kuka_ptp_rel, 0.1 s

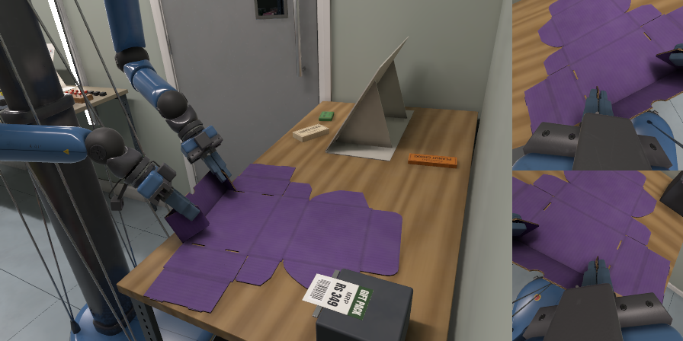R joints -23 -26 108 -4 -41 -18, 387 -96 67, 63 22 -75, 59 -77 27, 6. L joints -35 -24 107 -19 -44 6, 382 67 66, 64 -17 -75, -52 -81 -26, 6. Torso joints 813. Base. Camera 828 -642 513, -40 79 -47, 91 40 -10

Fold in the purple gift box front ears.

R: PTP_REL {A1 -1.00, A2 -0.05, A3 -0.12, A4 -5.68, A5 -0.18, A6 14.02}
R: GRIP(32.1)
L: PTP_REL {A1 -0.52, A2 -0.06, A3 -0.32, A4 -4.01, A5 -0.81, A6 12.13}
L: GRIP(32.2)
